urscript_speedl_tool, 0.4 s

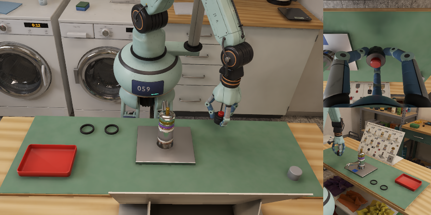R 247 663 800, -1 100 1, 88 1 -48, 37, tips 0 -30 146, 22 12 146, -22 13 146. Base. Camera 764, 3 62 79, 100 -5 0

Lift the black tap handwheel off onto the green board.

speedl(in_tool([0.085, 0.087, 0.129, 0.00, 0.00, 0.00]), a=5)
rq_move(215)
set_thumb([0.000, 0.000, 0.000])
set_index([0.000, 0.000, 0.000])
set_middle([-0.003, -0.004, 0.000])
set_base([0.000, 0.000, 0.000])
